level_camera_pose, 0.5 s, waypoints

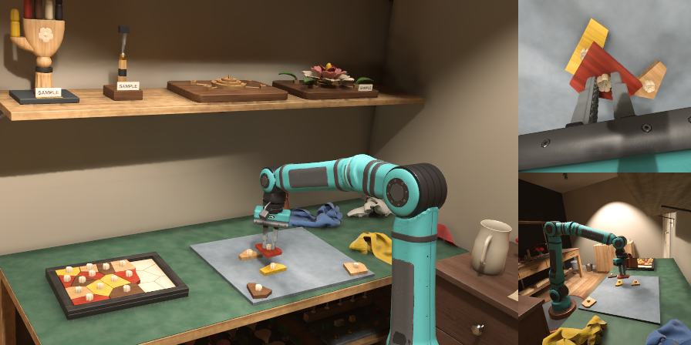R 113 805 1770, 0 100 0, -99 0 13, 17. Camera 896, 3 30 95, 99 -10 0
R528701693500600500401500513017

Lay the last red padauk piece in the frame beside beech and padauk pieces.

R483701684500600501433500574000
